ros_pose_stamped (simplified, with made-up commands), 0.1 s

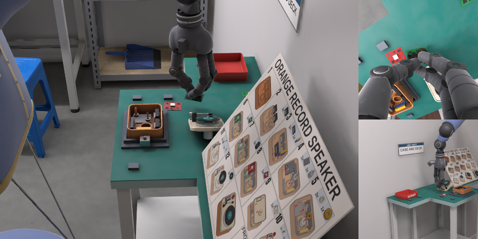R 594 102 869, 6 -4 -100, 85 -52 8, 0, tips 0 -7 175, 15 8 178, -15 4 177. Camera 510 -900 1505, 4 81 -59, 100 -5 0
pose: {position: {x: 0.5938, y: 0.1016, z: 0.8687}, orientation: {x: 0.872, y: 0.488, z: 0.017, w: 0.034}}
gripper: {position: 0.0000}
thumb: {thumb_x: 0.0000, thumb_y: -0.0066, thumb_z: 0.1753}
index: {index_x: 0.0152, index_y: 0.0084, index_z: 0.1782}
middle: {middle_x: -0.0152, middle_y: 0.0043, middle_z: 0.1766}

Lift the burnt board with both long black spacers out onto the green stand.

pose: {position: {x: 0.6323, y: 0.1193, z: 0.8534}, orientation: {x: 0.892, y: 0.449, z: 0.019, w: 0.036}}
thumb: {thumb_x: 0.0000, thumb_y: 0.0104, thumb_z: 0.1663}
index: {index_x: 0.0152, index_y: -0.0066, index_z: 0.1702}
middle: {middle_x: -0.0152, middle_y: -0.0067, middle_z: 0.1706}
